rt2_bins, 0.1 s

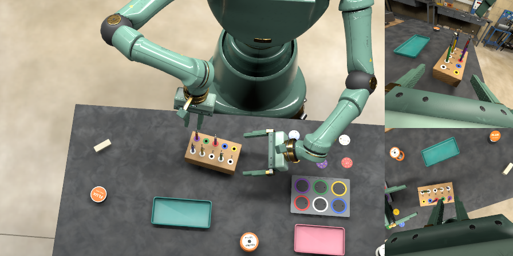R 543 -199 193, 34 -5 -94, -14 -99 0, 26. L 591 -32 83, 3 -91 -41, -100 -4 0, 110. Camera 1167 -105 1945, -33 -5 -94, -8 100 -3

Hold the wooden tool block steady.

0 128 128 128 128 128 128 195 128 128 128 128 128 128 0
